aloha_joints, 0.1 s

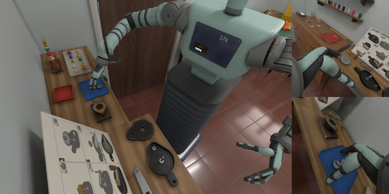R joints 7 68 -15 114 68 -61 39, 434 -363 30, 0 0 -100, 98 22 0, 81, tips 13 -11 103, 19 87 105, 6 84 106. L joints -51 83 19 144 1 -31 172, 340 322 154, 54 -71 -45, -72 -67 19, 81, tips 13 10 103, 18 -89 104, 3 -89 105. Torso joints 274. Base. Camera 682 184 601, -50 -42 -76, -71 70 8
[-0.885, 1.447, 0.334, 2.510, 0.026, -0.548, 3.007, 1.00, 0.013, 0.010, 0.103, 0.018, -0.089, 0.104, 0.003, -0.089, 0.105, 0.122, 1.188, -0.258, 1.991, 1.188, -1.071, 0.674, 1.00, 0.013, -0.011, 0.103, 0.019, 0.087, 0.105, 0.006, 0.084, 0.106, 0.274, 0.000, 0.000, 0.000]

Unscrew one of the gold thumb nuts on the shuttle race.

[-0.885, 1.447, 0.333, 2.510, 0.026, -0.548, 3.007, 1.00, 0.013, 0.010, 0.103, 0.018, -0.089, 0.104, 0.003, -0.089, 0.105, 0.126, 1.188, -0.258, 1.993, 1.186, -1.081, 0.689, 1.00, 0.012, -0.007, 0.104, 0.020, 0.084, 0.105, 0.006, 0.081, 0.105, 0.274, 0.000, 0.000, 0.000]
